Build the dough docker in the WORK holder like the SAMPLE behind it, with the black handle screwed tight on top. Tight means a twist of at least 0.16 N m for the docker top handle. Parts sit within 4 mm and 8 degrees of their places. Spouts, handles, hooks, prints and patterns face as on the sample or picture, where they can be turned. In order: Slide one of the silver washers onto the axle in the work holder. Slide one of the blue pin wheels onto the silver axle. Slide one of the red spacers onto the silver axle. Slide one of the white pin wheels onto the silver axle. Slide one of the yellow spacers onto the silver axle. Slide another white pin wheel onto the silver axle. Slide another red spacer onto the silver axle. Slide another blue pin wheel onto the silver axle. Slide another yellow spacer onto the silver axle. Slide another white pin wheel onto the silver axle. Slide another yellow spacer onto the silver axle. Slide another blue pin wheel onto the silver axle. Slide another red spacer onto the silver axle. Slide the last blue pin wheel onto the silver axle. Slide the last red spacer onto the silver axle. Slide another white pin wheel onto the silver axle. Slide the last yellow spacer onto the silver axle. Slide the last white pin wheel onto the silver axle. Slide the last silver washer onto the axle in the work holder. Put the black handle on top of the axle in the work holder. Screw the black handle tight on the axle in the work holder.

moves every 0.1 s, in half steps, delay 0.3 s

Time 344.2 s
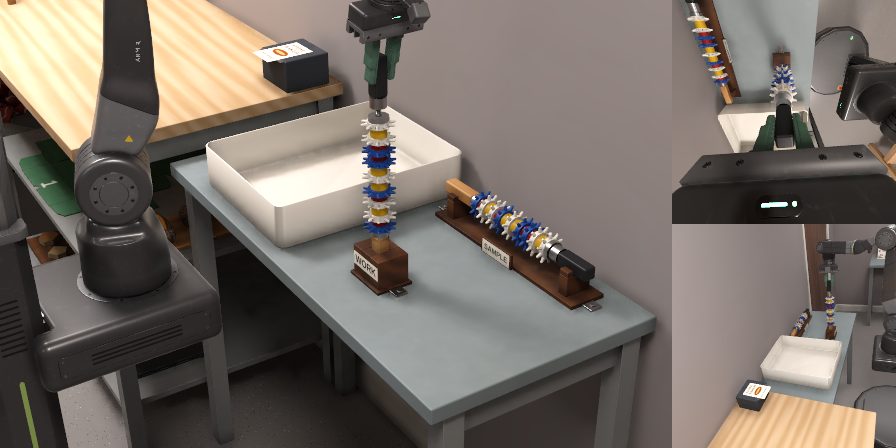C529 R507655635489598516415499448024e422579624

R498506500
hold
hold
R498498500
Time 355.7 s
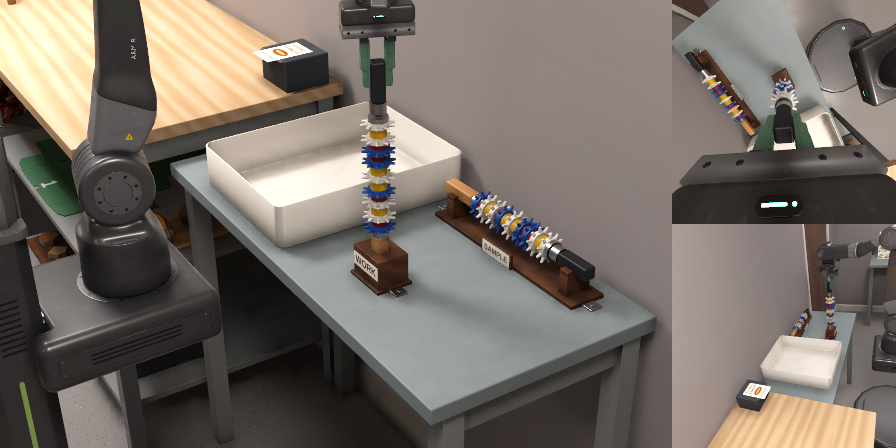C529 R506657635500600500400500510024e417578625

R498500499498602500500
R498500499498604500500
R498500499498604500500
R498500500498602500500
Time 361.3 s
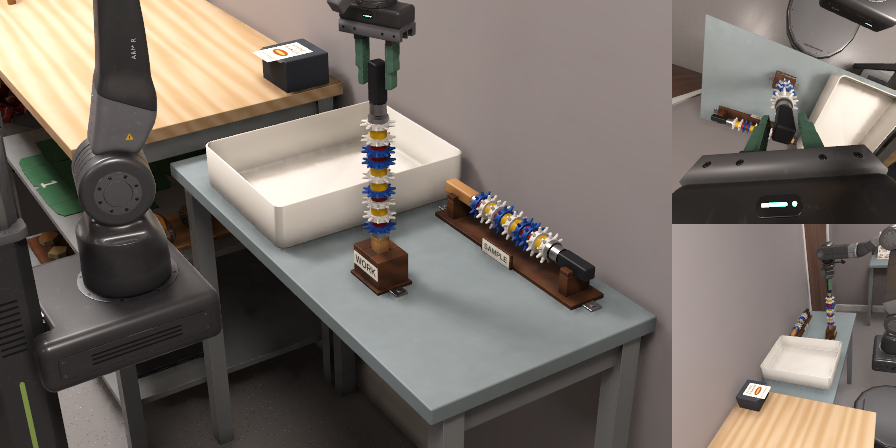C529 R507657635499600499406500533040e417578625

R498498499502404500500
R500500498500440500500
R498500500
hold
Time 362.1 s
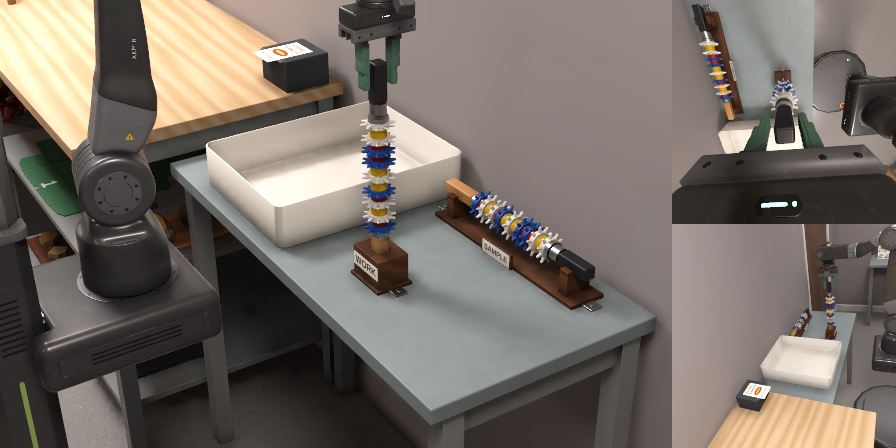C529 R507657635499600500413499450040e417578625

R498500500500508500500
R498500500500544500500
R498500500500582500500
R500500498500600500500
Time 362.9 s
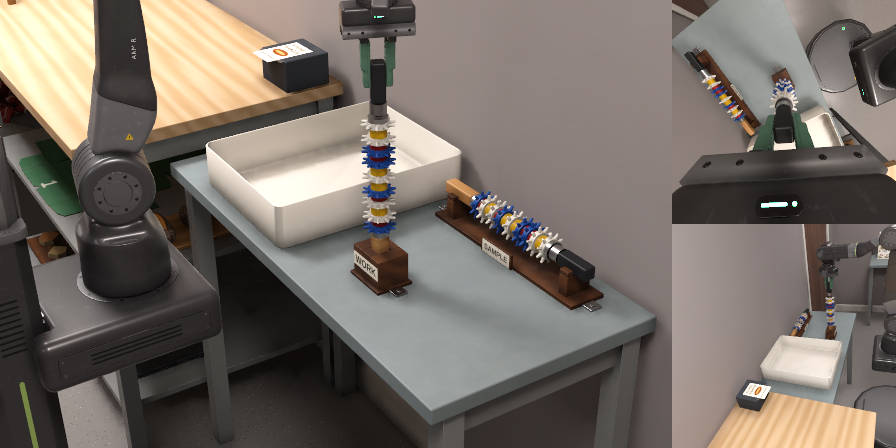C529 R507657635499600500401499510024e417578624

R498500499498604500500
R498500499498602500500
R498500500498602500500
R500500500498602500500
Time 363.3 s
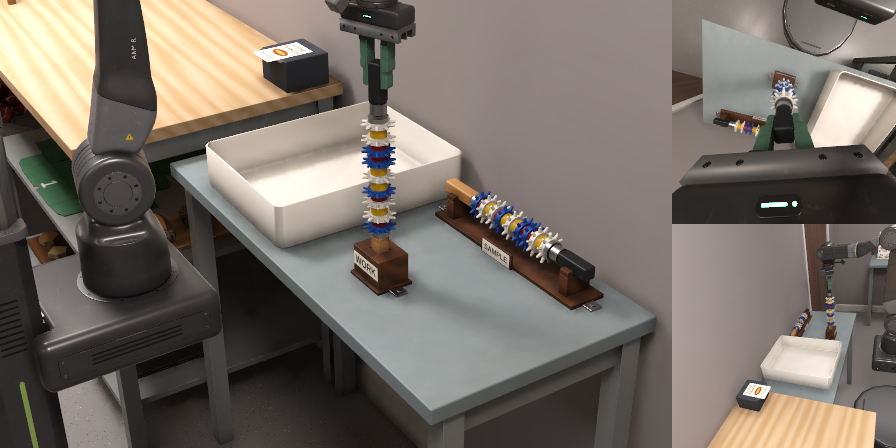C529 R507657635500600500445500583024e417578625

R500500500498602500500
R498500499498604500500
R498500499498604500500
R498500499498602500500
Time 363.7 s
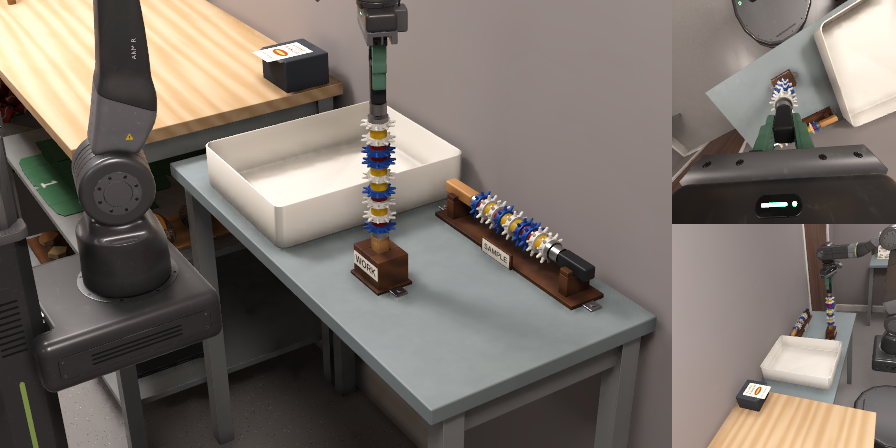C529 R507657635500600500519500598024e417578625

R498500500498602500500
R498500500498604500500
R498500499498604500500
R498500499500602500500
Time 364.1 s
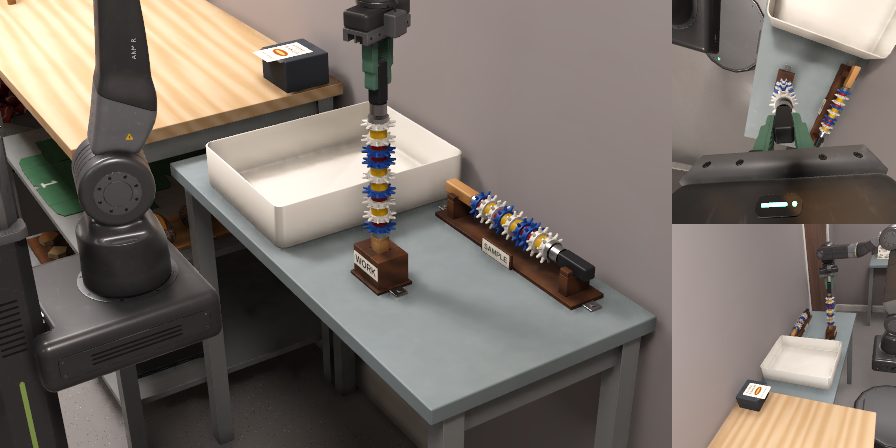C529 R507657635500600500577500564024e417578625

R498500499498602500500
R498500500498604500500
R498500500498604500500
R498500500498602500500
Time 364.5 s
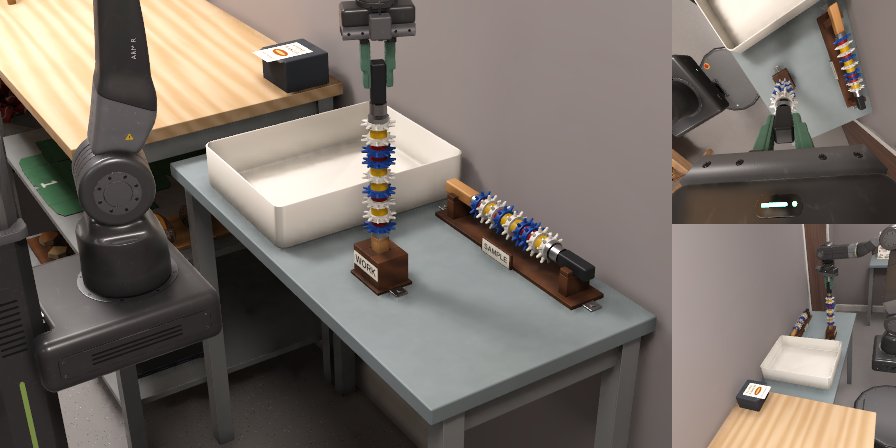C529 R507657635500600500600500490024e417578624

R498500500500596500500
R500500498500560500500
hold
R498500500
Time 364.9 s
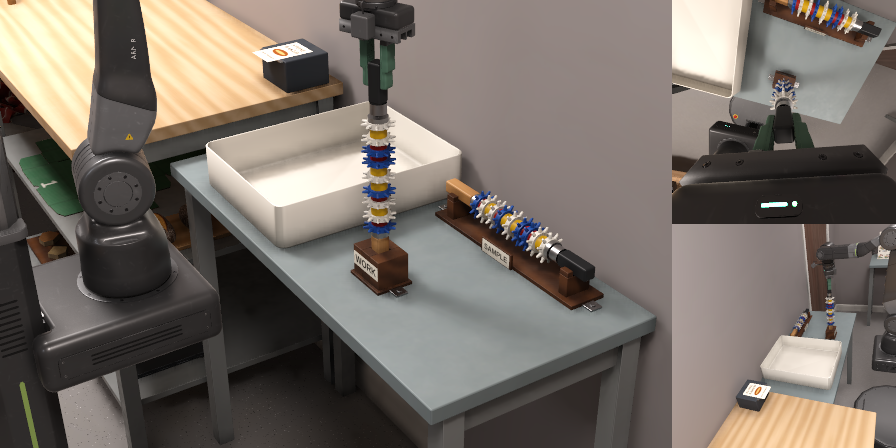C529 R507657635500600500564500423024e417578624

hold
hold
R500500500500500502516
hold
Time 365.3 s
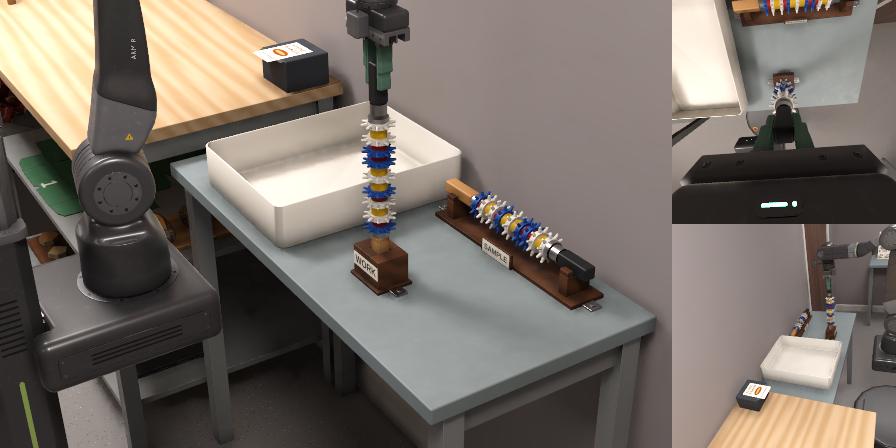C529 R507657635500600500550500413024e417578624

hold
hold
hold
hold
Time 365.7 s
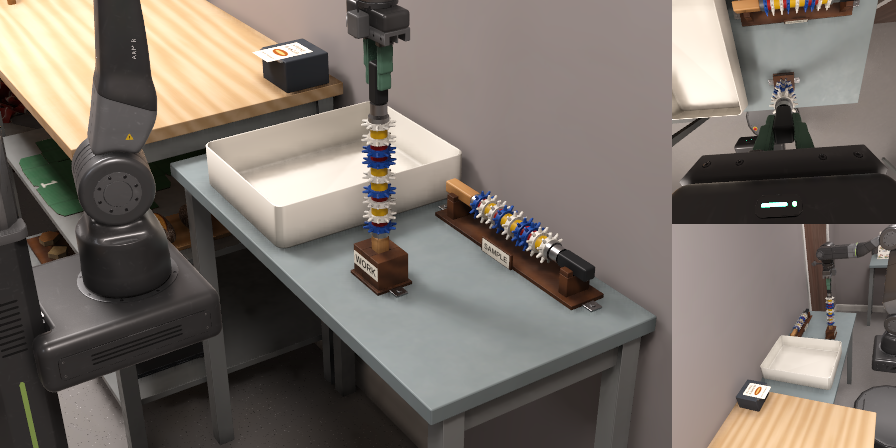C529 R507657635500600500550500413040e417578625

R498500499500490500500
R498500499500452500500
R498498500500416500500
R498498500500400500500
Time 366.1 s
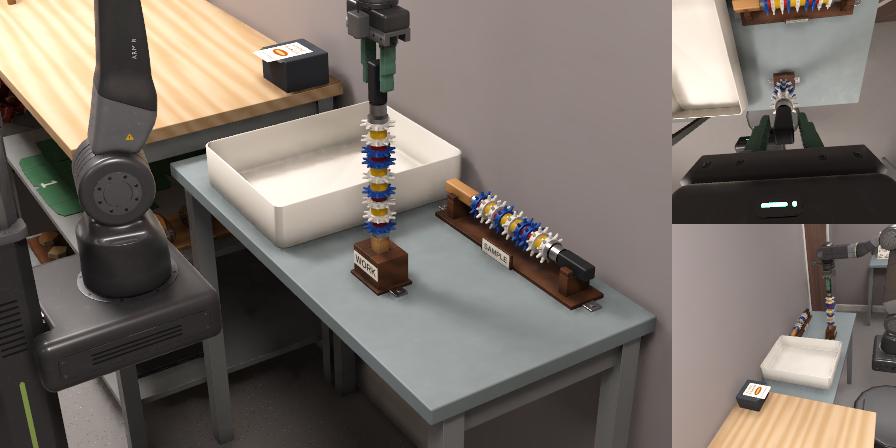C529 R507658635499600500552500415040e417578625

R498500500500398500500
R498500500500398500500
R500498500500396500500
R500498500502396500500
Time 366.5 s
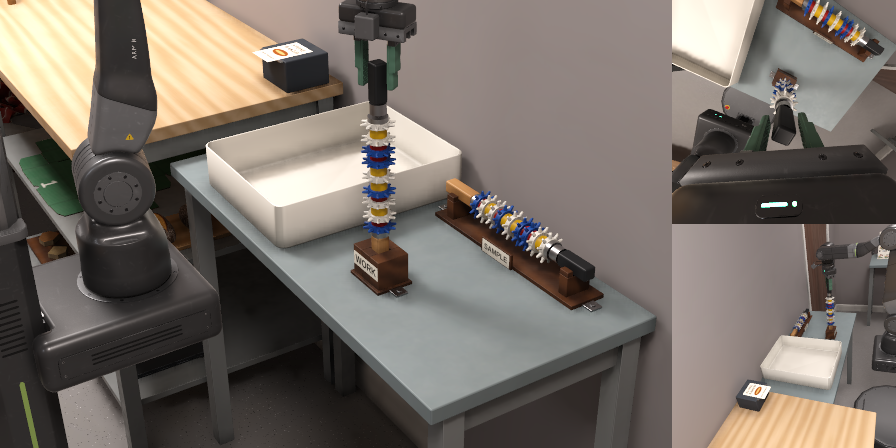C529 R507658635499600499595501469040e417578625

R498500500502398500500
R498500499500398500500
R498500500500398500500
R498500500500398502500
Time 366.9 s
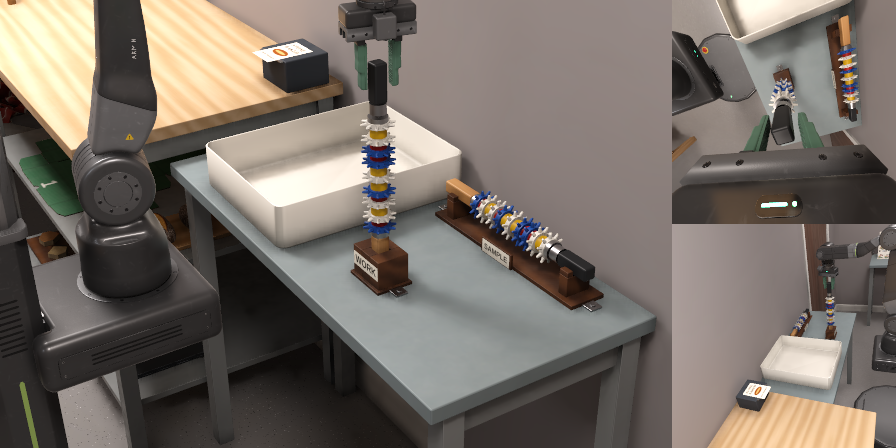C529 R507657635500600500589500545040e417578625

R498498500500396502500
R500498500500396500500
R500500500500398500500
R498500500500398500500
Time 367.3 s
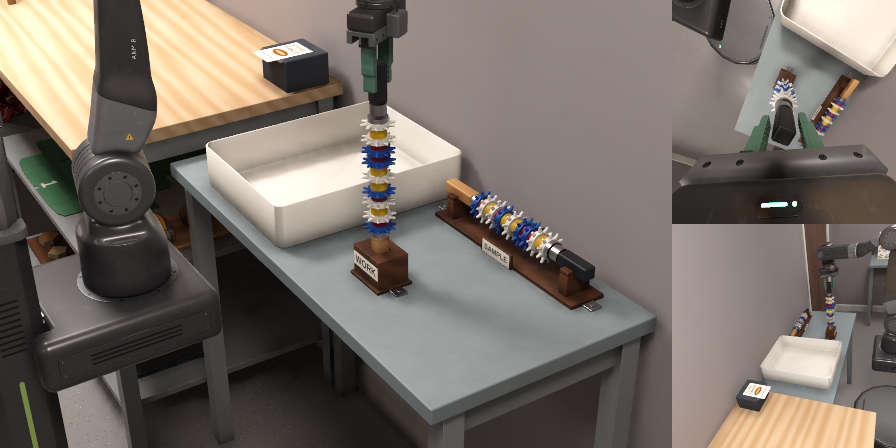C529 R507657635499600500531500595040e417578625

R498498500500398500500
R498498499500396500500
R498500499500396500500
R498500500500398500500
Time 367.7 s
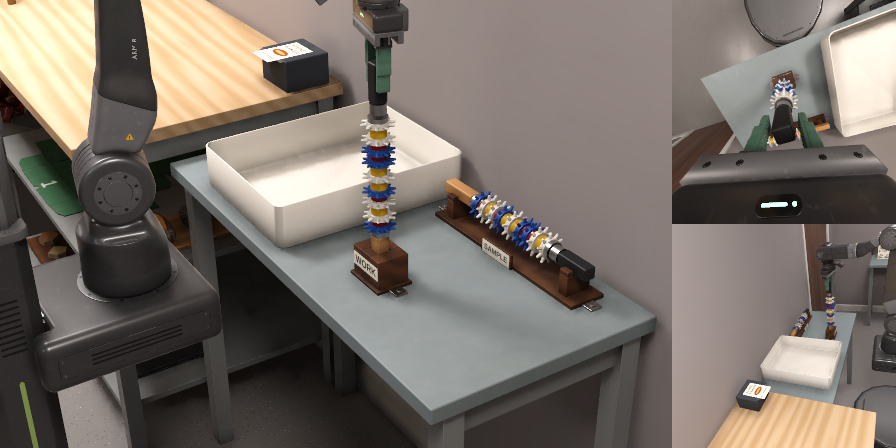C529 R507657635499600500455500589040e417578625

R498498500500398500500
R500498500500398500500
R500500500500398502500
R498500500500396502500
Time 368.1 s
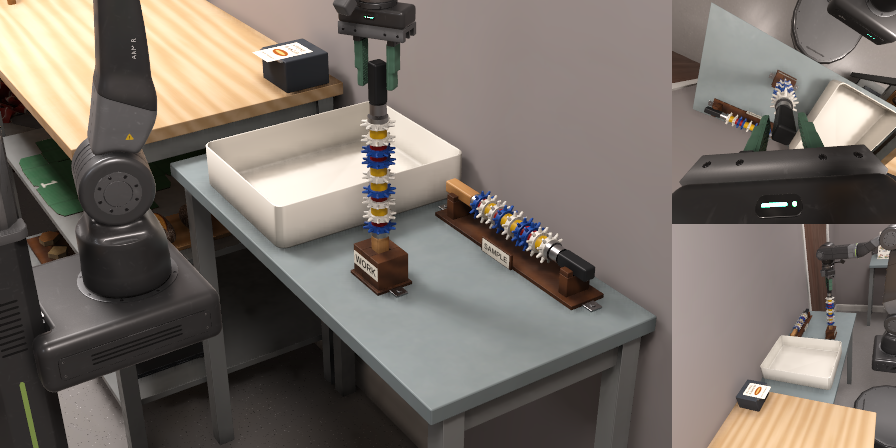C529 R506657635500600499405500531040e417578625

R498500500502406500500
R498498499502446500500
R498498499500482500500
hold
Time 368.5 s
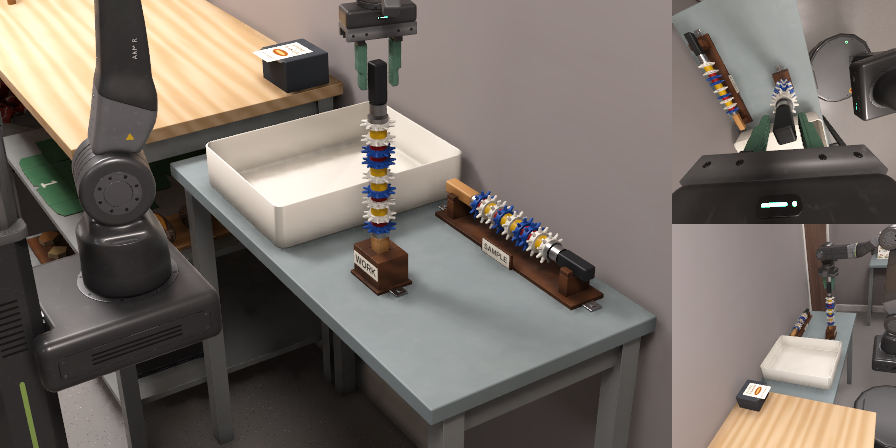C529 R507658635499600500410499457040e417578625

R498500500500500500474
hold
hold
hold
hold
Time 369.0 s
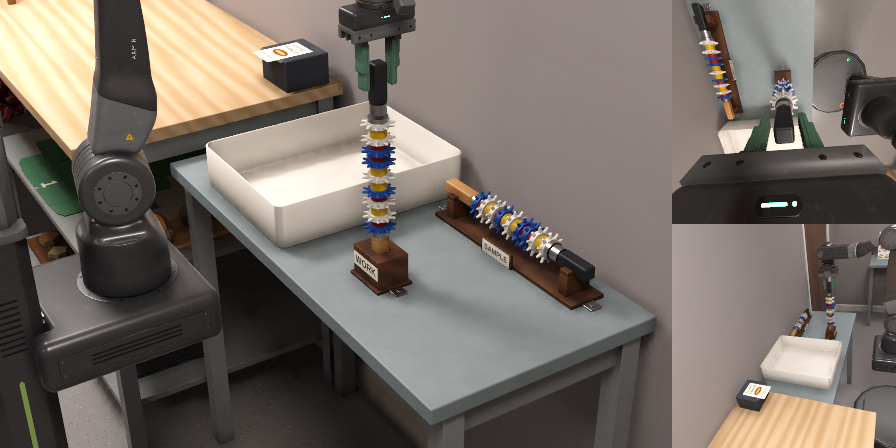C529 R506657635499600500413499450040e417578625

hold
R500500500500510500500
R500500500500548500500
R498500500500586498500
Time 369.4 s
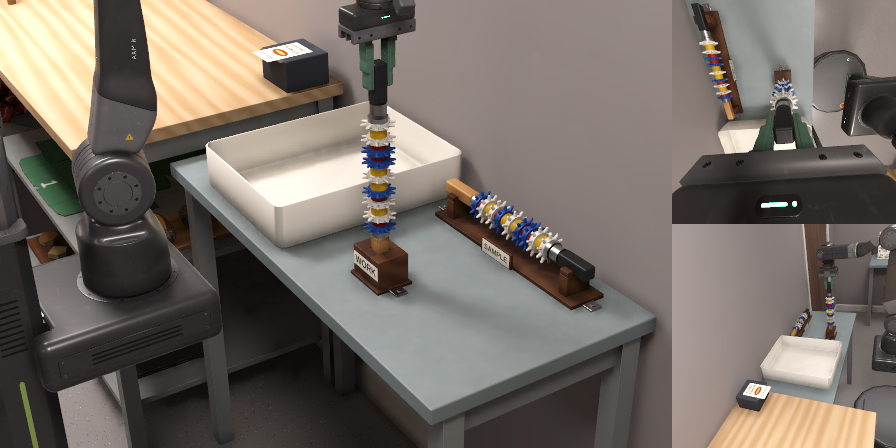C529 R506657635499600500413499451024e417578625

R498500500498602499500
R500500500498602500500
R500500498498602500500
R498500499498604500500
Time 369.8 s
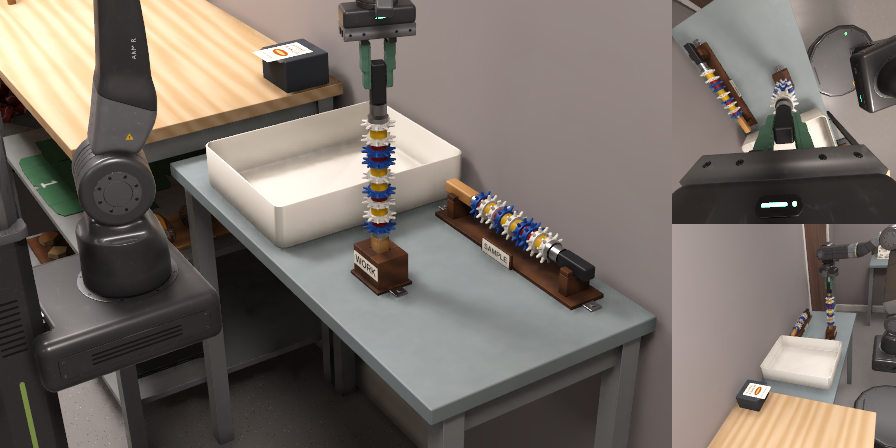C529 R506658635500600500400500502024e417578625

R498500499498604500500
R498500500498602500500
R498500500498602500500
R498500500498604500500
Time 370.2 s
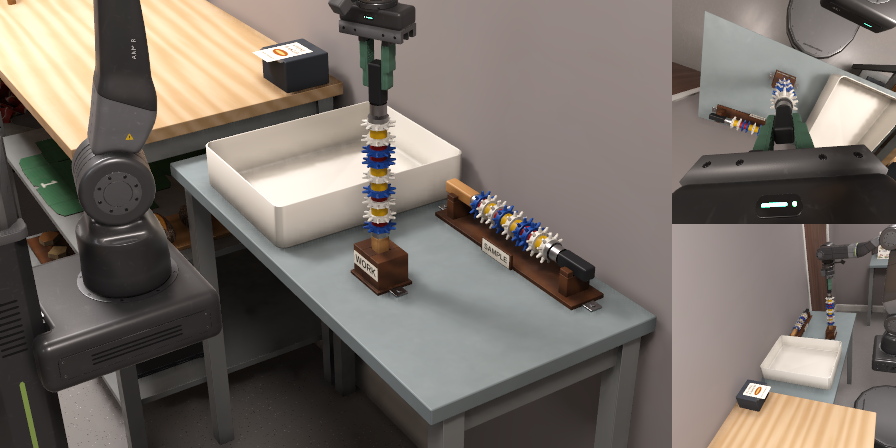C529 R507658635500600500431500572024e417578624

R498500499498604500500
R498500499498604500500
R498500499498604500500
R500500500498602500500
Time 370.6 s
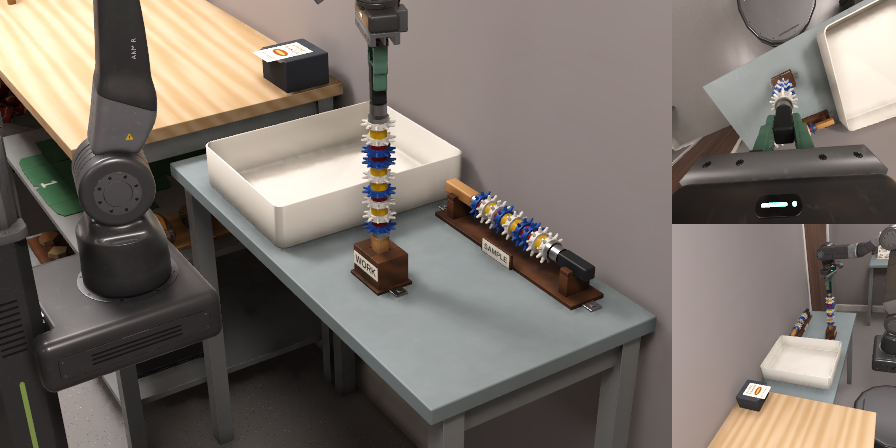C529 R507658635500600500512500599024e417578624

R500500500498602500500
R498500499500604500500
R498500499500604500500
R498500500498602500500
